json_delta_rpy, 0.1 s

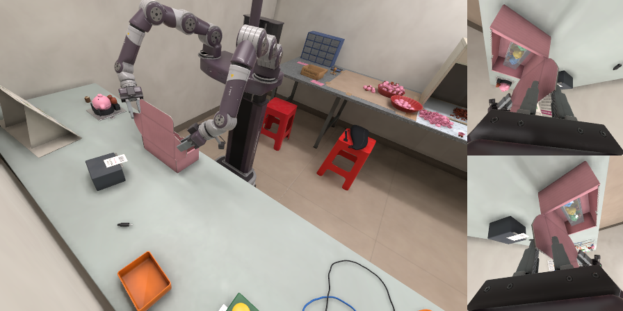R 579 -148 176, 29 67 -69, -91 41 2, 28. L 577 161 179, 32 -65 -69, 90 44 0, 28. Base. Camera 1021 692 739, -64 -41 -66, -62 78 12

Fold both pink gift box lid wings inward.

{"right": {"position": {"x": -3.1, "y": 2.1, "z": 0.1}, "rotation": {"roll": 0.1, "pitch": 0.0, "yaw": -4.0}, "grip": 0.27}, "left": {"position": {"x": -3.7, "y": -1.8, "z": 0.1}, "rotation": {"roll": 0.0, "pitch": 0.0, "yaw": 4.0}, "grip": 0.27}}
